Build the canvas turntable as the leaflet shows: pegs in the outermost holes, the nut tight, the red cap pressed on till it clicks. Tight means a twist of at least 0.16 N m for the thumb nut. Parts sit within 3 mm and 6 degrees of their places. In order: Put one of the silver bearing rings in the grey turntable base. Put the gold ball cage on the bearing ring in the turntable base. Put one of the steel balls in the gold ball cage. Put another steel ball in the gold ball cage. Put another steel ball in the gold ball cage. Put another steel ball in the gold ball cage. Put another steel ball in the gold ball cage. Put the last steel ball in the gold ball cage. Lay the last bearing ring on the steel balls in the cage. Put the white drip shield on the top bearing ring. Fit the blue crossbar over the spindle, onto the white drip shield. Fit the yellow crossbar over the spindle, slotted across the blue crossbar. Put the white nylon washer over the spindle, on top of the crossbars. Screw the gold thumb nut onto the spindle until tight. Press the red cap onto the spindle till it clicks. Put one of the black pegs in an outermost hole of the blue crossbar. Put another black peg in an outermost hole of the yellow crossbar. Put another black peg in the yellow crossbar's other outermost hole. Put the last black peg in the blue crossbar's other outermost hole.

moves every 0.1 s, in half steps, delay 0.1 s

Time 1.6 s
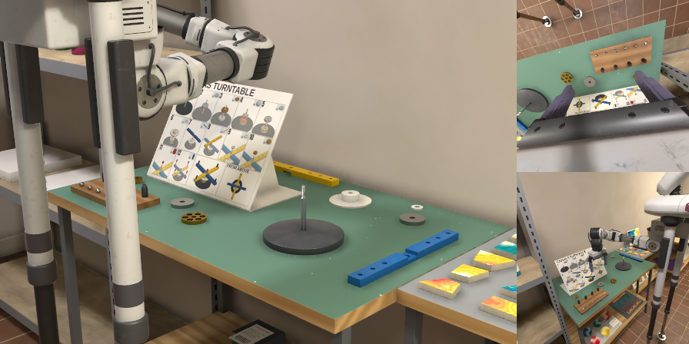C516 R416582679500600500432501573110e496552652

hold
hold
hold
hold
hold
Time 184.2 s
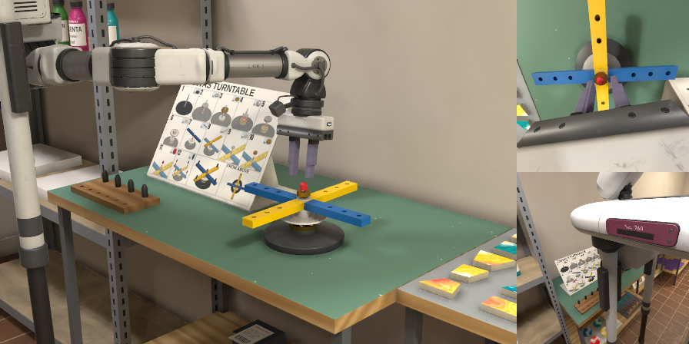C516 R518611624490598485419501558029e442547595

R399512568492500509500e478490480
R389518572492500509500e484492485
R389518575492500509500e491496492
R388520574489502509500e499498499
R386522575489502509500e507502507
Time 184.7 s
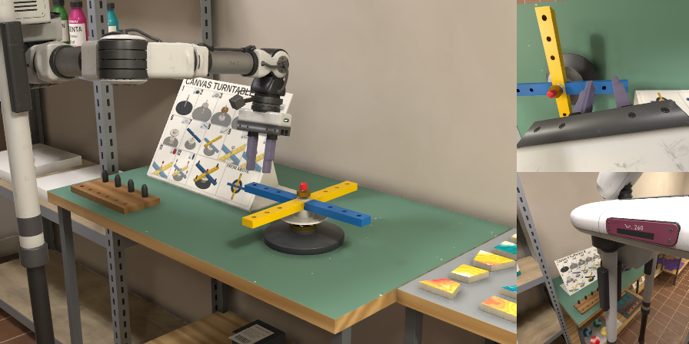C516 R493614641485596477419501558032e439545592

R389524575491500510500e515504513
R389526575492500509500e521510519
R389526575492500509500e530514530
R389526575492500509500e534516534
R391528574492500509500e542522546
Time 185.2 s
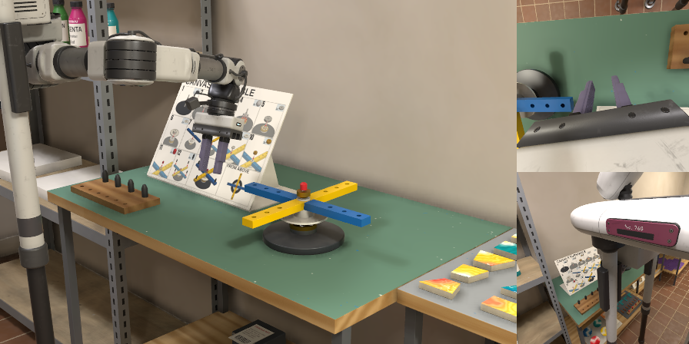C516 R465620659479593469419501558032e444547597

R391528574492502509500e547526556
R391528574490500508500
R393528574490500508500
R403526566493500507500
R418522555495502506500
